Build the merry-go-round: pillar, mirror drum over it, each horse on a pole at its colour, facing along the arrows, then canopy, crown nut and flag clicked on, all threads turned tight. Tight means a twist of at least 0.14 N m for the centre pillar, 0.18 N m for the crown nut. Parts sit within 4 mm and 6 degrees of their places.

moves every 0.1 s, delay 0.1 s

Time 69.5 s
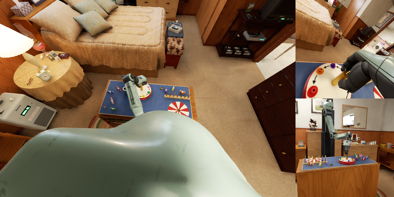C562 R482702398504600504565494576029t519532649i531579650m509580650r487550575e490656291 E521562

R500503502500469501500
R500503501501470501500r500499501
R500502502501471501500
R501503502500472501500
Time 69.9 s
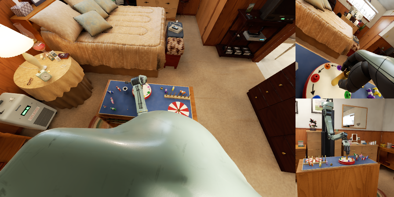C562 R482702397502600506521494598029t519532649i531580650m509580650r487549579e496660283 E521562

R501503502500472501500
R500503502500471501500
R500502502499471501500
R501502502499471501500
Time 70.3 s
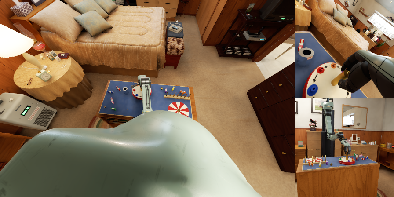C562 R482702397499600506478494597029t519532649i531580650m509580650r487548579e500660284 E521562

R501503502500470501500
R500503502500469501500
R500502502499468500500t500503500i500498500m500497500
R501502502499465500500t500505500i500496500m500494500
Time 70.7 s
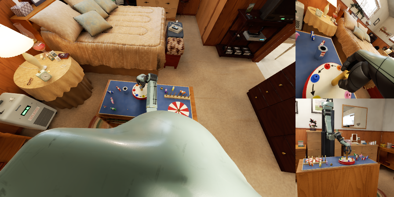C562 R481702397496600506437493577029t519532649i531580650m509580650r487548579e504657292 E521562

R501503502499463501500t500502500i500496500
R500503503499463501500t500499500i500496500m500494500
R501502504499464500500i500496500m500499499
R500502503499470500500i500496500
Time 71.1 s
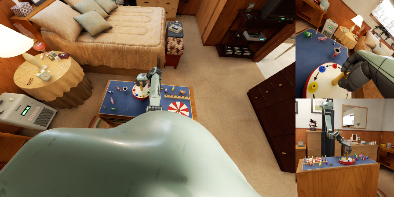C562 R481702397494600503406493533023t520533649i531575650m509574650r487548579e508647308 E521562

R500502502499484500500i500498500m500501500
R501502502499495500500t500508498m499496499
Rt501515496i499496498m499493498r500500497
Rr500500496
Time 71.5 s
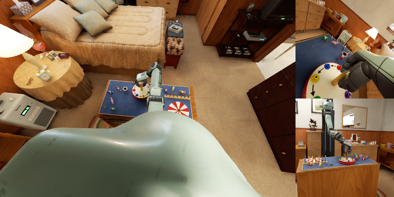C562 R482702397494600501400494506021t520533649i531573650m508574650r487548579e509639318 E521562

Ri499495498m500492497
Rr500500497
R500502503500504500500t501516496i499493498m500490497r500500497
R500502503500515500500t502518495m499490496r500500497
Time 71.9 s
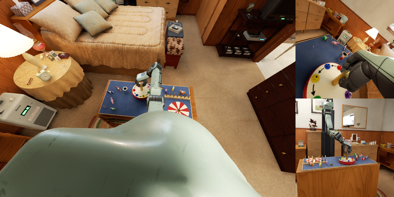C562 R482702397494600500400494506019t520535648i531572649m508573650r487548575e509639318 E521562

R500502502500525500500t502519495i499493498r500501497
R500502502500533500500t502520494i498492497m499489495r500501497
R500502502500537500500t502523493i498490497m500488495r500501497
R500502502500537500500r500501497
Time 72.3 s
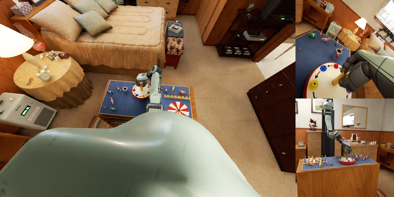C562 R481702397495600502408494539018t520535648i531572649m508573650r487549571e508648306 E521562

R500502503500536500500r500501498
R500502502500534500500r500502498
R500502502501532500500
R500502502501531500500
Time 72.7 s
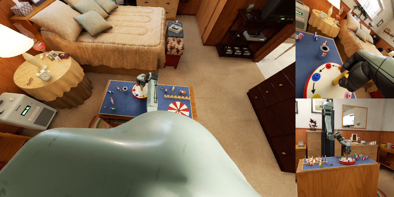C562 R482702397496600504442494581018t520535648i531572650m509573650r487551568e504657291 E521562

R500502502500530500500
R500502503500529500500
R500502503500529499500
R500502502500529499500
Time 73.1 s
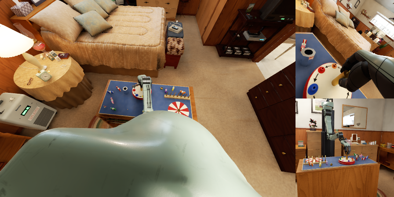C562 R482702397498600506485494599018t520535648i530571649m509572650r487552567e500660283 E521562

R500502502500529500500
R500502502500526500500
R501502502500522500500
R501502502499514500500
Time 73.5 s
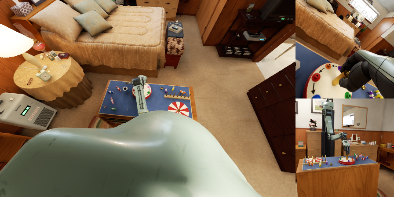C562 R482702397501600506526493596017t518535648i531571649m509573650r487552567e496660283 E521562

R501502502499506499500t506524493i499493497m499487494
hold
hold
R501502502500511500500
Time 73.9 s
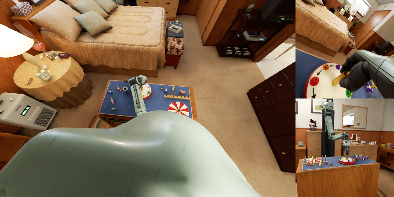C562 R482702398503600506539494592017t517535648i531570649m509573650r487552567e494659285 E521562

R501502502500522500500
R501502502500527500500t508524493m498486494
R501502502499527500500
R502502502499517500500
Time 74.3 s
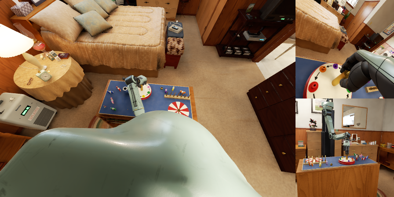C562 R482702398504600506561493579017t515536648i531570649m509573650r487552567e491657289 E521562

Rt511524493
R502502501500502500500
hold
hold
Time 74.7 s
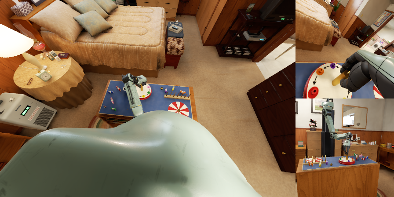C562 R482702398504600505572494569017t515536648i531570649m508573650r487552567e488655292 E521562

R501502502499507500500t513524492m499486493
R502502502499513500500
R502502502499515500500
R501502502500515500500
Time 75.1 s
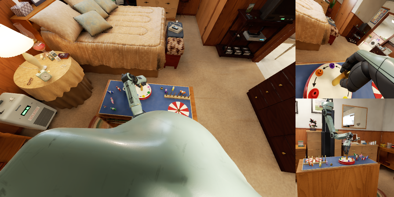C562 R482702398505600504578494562016t516536648i532570649m507572649r487552567e487654295 E521562

R501502502500510500500t513524492i497492497
hold
hold
Rt512518495i498494498m500490496
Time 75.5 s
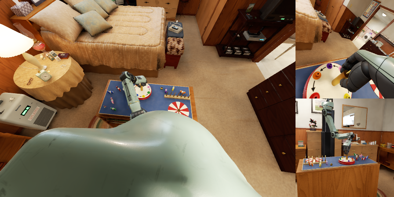C562 R482702397505600504586494551016t515536648i531571649m507572649r487552567e485652298 E521562

Rt504506499i499498500m500497499
Rt500499500i501500500m500501500
R500502502i500501500
Rm500501500
Rt501500500i500501500m500501500
Rt501498500i500503500m500503500
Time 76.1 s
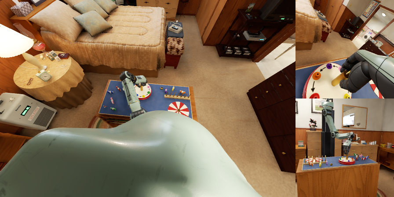C562 R482702398505600504586494550021t514533648i531572649m507573649r487552567e485651299 E521562

Rt502495500i500509500m500508500r500499503
Rt504493500i500510500m500509500r500499506
Rt503496500m501507500r500499506
Rt502499500r500499507
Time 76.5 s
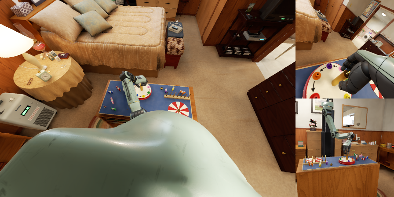C562 R482702398505600503586494550035t518527648i531582649m507582649r487551572e485651299 E521562

Rt501501500i499502500r500499506
Rr500498505
hold
hold
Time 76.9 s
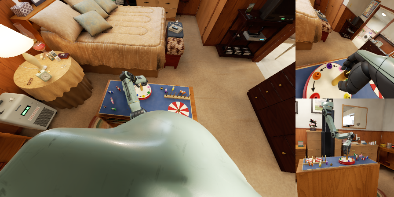C562 R482702398505600503586494550037t519527648i531584649m508584649r487548579e485651299 E521562

hold
R500495502
R500488502
R500484502
R499484502t501498500i500503500m500503500
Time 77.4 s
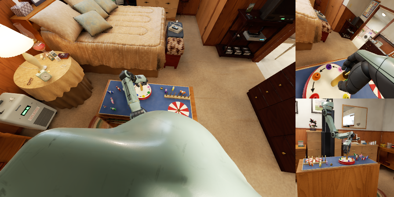C562 R482699398505600504586494550037t519527648i531584649m508584649r487548579e485651299 E521562

R492488506500499500500t501494500i500506500m500507500
R483493509499498500500t500491500i500509500m500510500
R471496513499497500500t500489500i500510500m500510500
R461498513500496500500m500507500
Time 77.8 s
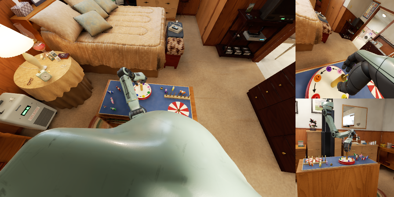C562 R478693399505600503586494551049t519522648i531590649m508591650r487548579e483650301 E521562

R453500509500495500500
R450504502500495500500t500499500
R451508494500495500500
R454512486500495500500
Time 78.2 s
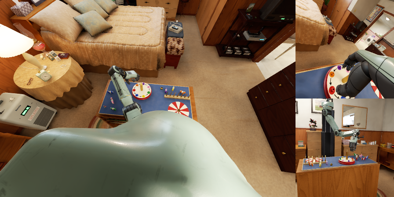C562 R459692402505600503582494557063t519515648i531597649m508597650r487548579e474644306 E521562

R462516483500496501500
R473520483500496501500
R485520489
R493516496
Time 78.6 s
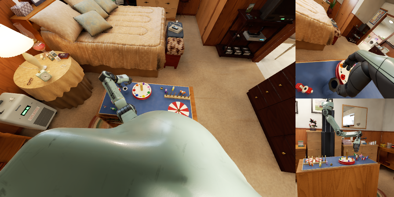C562 R442698395505600504578494562063t519515648i531597649m508597650r487548579e467644302 E521562

R498510500
hold
hold
hold
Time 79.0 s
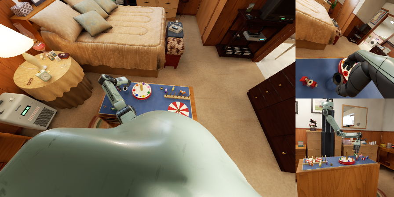C562 R440702393505600504578494563063t519515648i531597649m508597650r487548579e467644301 E521562

hold
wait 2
R499511502
R499520503500501500500
R499527503
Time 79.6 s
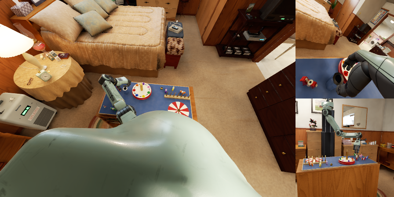C562 R440703394505600504578494563063t519515648i531597649m508598650r487548579e466644301 E521562

R499529504500501500500
R499524503
R499516502
R499508502
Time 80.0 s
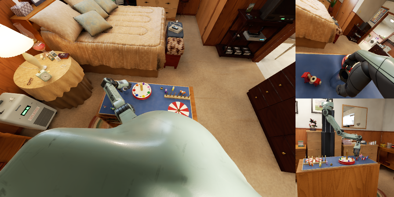C562 R440714394505600503579494562063t519515648i531597649m508598650r487548579e465641304 E521562

R500504502
hold
Rt500502500i500498500m500499500
Rt500506500i500495500m500495500
hold
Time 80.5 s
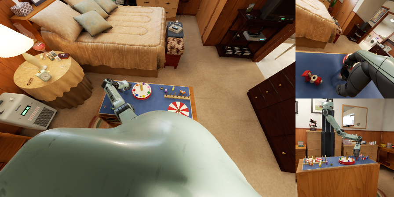C562 R440716394505600504579494562063t519515648i531597649m508597650r487548579e464641304 E521562

Rt500505500i500496500m500495500
Rt500504500i500496500m500495500
Rm500496500
Rt500503500i500496500m500496500
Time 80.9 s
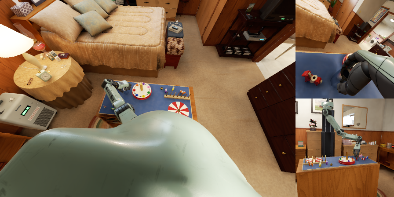C562 R440716394505600504579494562050t519521648i531591649m508591650r487548579e465641304 E521562

Rt500503500m500496500
Rt500504500i500497500m500496500
Rt500499500i500501500m500499500
Rt500504499i500499500
Rt501509499i500497500m500497499r500500497
Rt501513498i499495499m500495498r500500496
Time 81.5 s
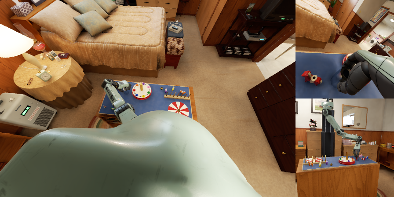C562 R440716394505600504579494562045t519523649i531588649m508587650r487548579e464641304 E521562

Rm500494498
Rt501512498i499493499m500493498r500500497
Rr500500497
Rr500500497
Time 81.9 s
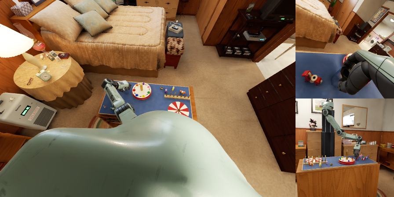C562 R440716394505600504579494562042t520526648i530588649m508586649r487548575e465641304 E521562

Rt500512498m500494499r500501497
Rr500501497
R499503502
Rt501512498i500494499r500501497
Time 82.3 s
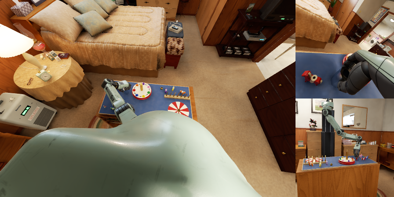C562 R440716394505600504579494562042t519525648i530587650m508586650r487549571e465641304 E521562

hold
hold
R499495502r500502499
R500486502
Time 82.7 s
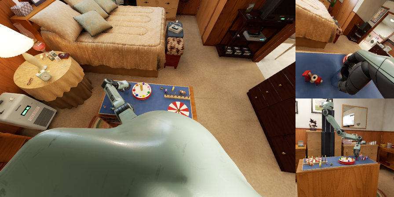C562 R440716394505600504579494562042t519525648i531587650m508586650r487550568e464641304 E521562

R501475502
R503466501
R506458502
R510454503
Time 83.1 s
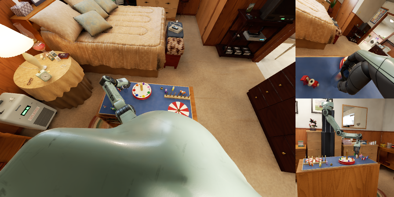C562 R440705394505600504579494562042t519525648i531587650m508586650r487552567e466643302 E521562

R515454503500501500500
R520457503
R525459504499501499500
R530462505499502499500
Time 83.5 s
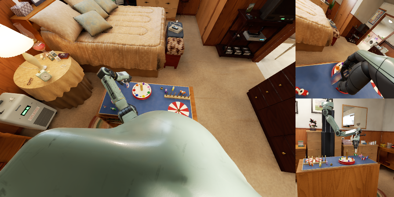C562 R447684394504600505579494561042t519525648i531587650m508586650r487552567e469645302 E521562

R535467506
R540473506499502500500
R545481505500503500500
R547490506500502499500
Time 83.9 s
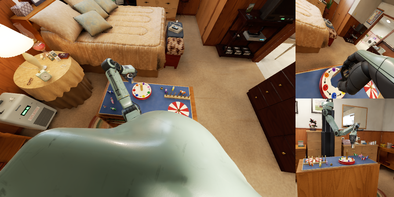C562 R462668396504600504580494559042t519525648i531587650m508586650r487552567e475645304 E521562

R541502505499502499500
R532511504
R519515503
R508514503
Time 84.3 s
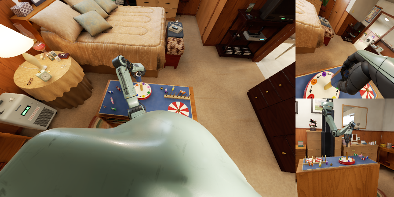C562 R479667397504600503582495557042t519525648i531587650m508586650r487552567e482648304 E521562

R502510502
hold
hold
hold
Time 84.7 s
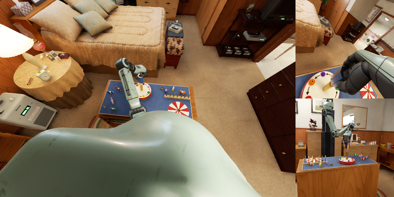C562 R482671397505600503582494557042t519525648i531587650m508586650r487552567e484649303 E521562

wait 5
R501501501
hold
hold
Rt502512498
hold
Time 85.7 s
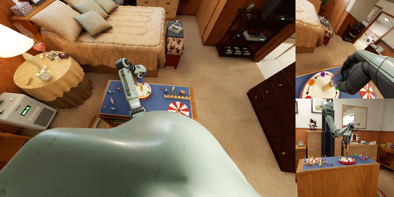C562 R482671397505600503582494557042t519525648i531587650m508586650r487552567e484649303 E521562

R500502502
R500508501
R500514501
R500519500
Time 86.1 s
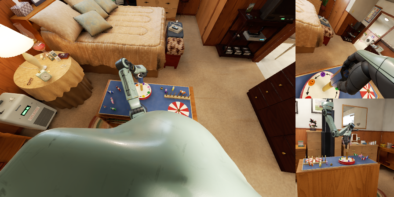C562 R482672397505600503582494557042t520525649i531587650m508586650r487552567e484649302 E521562

R500520501
R500519501
R500515501
R500511501
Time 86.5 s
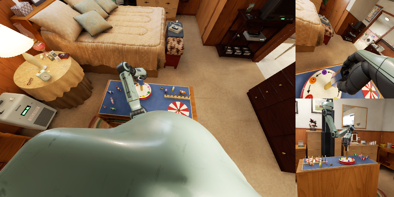C562 R482679397505600503582494557042t520525649i531587650m508586650r487552567e485651300 E521562

R500507502
R500506502
R500506502
R500505501
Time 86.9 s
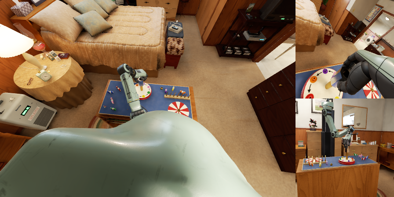C562 R482682397505600503582494557042t520525649i531587650m508586650r487552567e485651299 E521562

hold
hold
hold
R501509502
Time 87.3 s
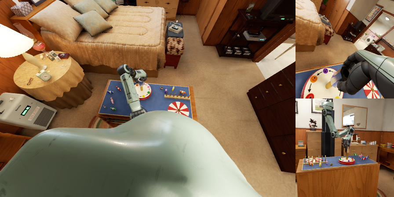C562 R482683397505600503582494557042t520525649i531587650m508586650r487552567e485651299 E521562

R501517502
R500524501
R500529502
R500531502
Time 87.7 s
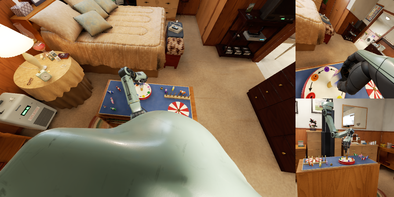C562 R482691397505600503582494557042t520525649i531587650m508586650r487552567e485652298 E521562

R500531501
R500528501
R500525501
R500518502
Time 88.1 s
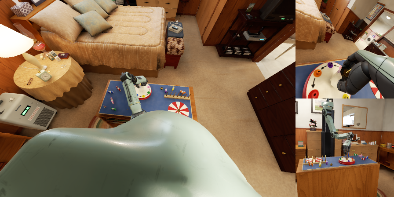C562 R482703397505600503582494557042t520525649i531587650m508586650r487552567e486653296 E521562

R500511502t500509499i499496500m500495499
R500505502t500503500i500499500m500498500
R500503501t500499500i500501500m500501500
hold
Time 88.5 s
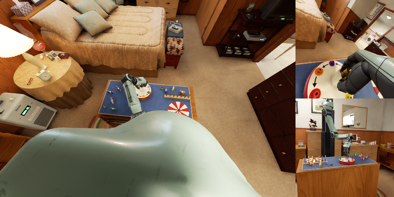C562 R482707397505600503582494557043t520524649i531588650m508586650r487552567e486653296 E521562

Ri500501500m500501500
Rt500499500i500501500m500501500
Rt500497500i500503500m500503500
Rt500493500i500506500m500508500r500499503
Ri500506500r500499506
Rr500499506
Rr500499506
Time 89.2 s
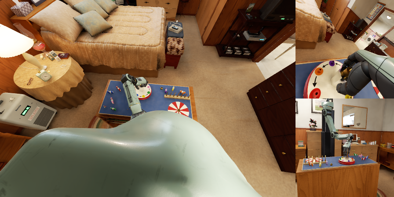C562 R482707397505600503582494557057t520518649i531594650m508594650r487551571e486653296 E521562

Rr500498505
Rr500498505
hold
Rt499500500
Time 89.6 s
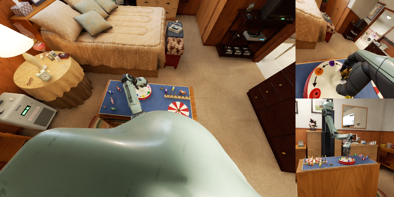C562 R482707397505600503582494557060t520516649i531596650m508595650r487549578e486653296 E521562

hold
hold
R500495502
R500486502
R500478501
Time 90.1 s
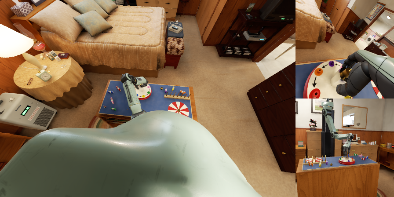C562 R482705397505600503582494557060t519516649i531596650m508595650r487548579e486653296 E521562

R501475501t500502500i500498500m500498500
R502479502t500506500i500495500m500494500
R506486501499499500500t500509500i500492500m500491500
R517491499499497499500t500510500i500490500m500490500
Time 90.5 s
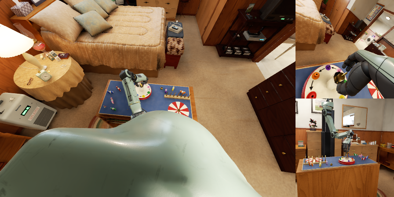C562 R482694397505600503582494557053t519520649i531592650m508591650r487548579e486653297 E521562

R530494497499494499500t500511500i500489500m500489500
R542496494499492500500t500510500i500490500m500494500
R549496493499491500500t500503500i500495500m500494500
R552498493499490499500t500503500i500497500
